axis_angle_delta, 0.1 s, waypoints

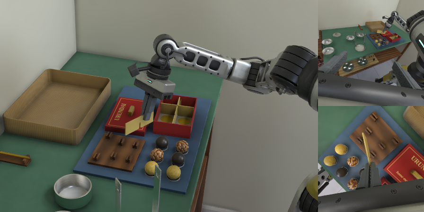R 163 -595 119, 31 2 -95, 6 -100 0, 2. L 271 91 385, 6 -91 -41, -100 -3 -8, 110. Base. Camera 941 270 878, -59 -61 -53, -74 67 5

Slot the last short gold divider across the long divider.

right position: -2.6 -0.2 0.0; rotation: 0.03 0.01 -1.00 9.1; gripper: 0.0
left position: 0.1 0.0 0.0
base: 0.0 0.0 0.0
